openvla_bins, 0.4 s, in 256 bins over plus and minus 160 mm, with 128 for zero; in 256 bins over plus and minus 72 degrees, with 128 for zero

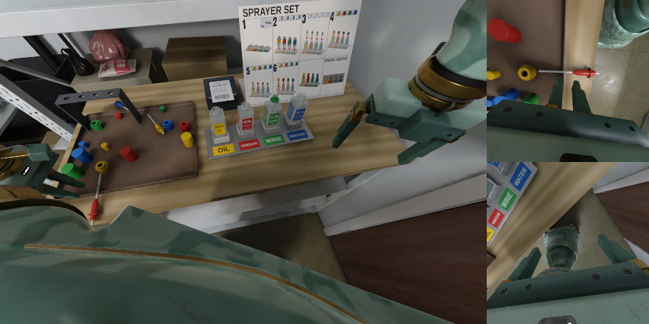R 243 -25 310, 0 51 86, 95 27 -16, 110. L -421 69 404, 15 47 87, 3 87 -48, 18. Base. Head 18 60. Camera 456, 0 -50 -87

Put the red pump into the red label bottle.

128 128 128 128 128 128 255 129 132 124 138 165 185 41 128 128 128 128 128
